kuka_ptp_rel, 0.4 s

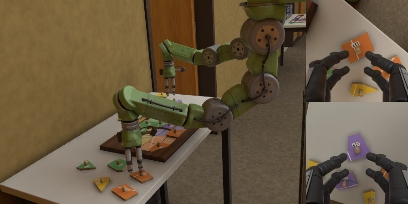R joints 24 42 18 40 136 126 4, 617 -431 69, 0 0 -100, -30 95 0, 36, tips 18 -26 146, 18 26 147, -18 26 146, -18 -25 146. L joints 21 2 45 65 121 148 33, 502 360 51, 0 -1 -100, -42 91 -1, 30, tips 18 23 147, 18 -23 147, -18 -23 147, -18 23 146. Torso joints 709. Base. Camera 11 1334 657, 36 -88 -32, -93 -35 -10

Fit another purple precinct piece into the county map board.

R: PTP_REL {A1 -0.08, A2 0.15, A3 -0.15, A4 -0.07, A5 0.05, A6 -0.10, A7 0.14}
R: GRIP(36.5)
L: PTP_REL {A1 0.11, A2 0.25, A3 -0.31, A4 -0.07, A5 0.21, A6 -0.26, A7 0.10}
L: GRIP(30.0)
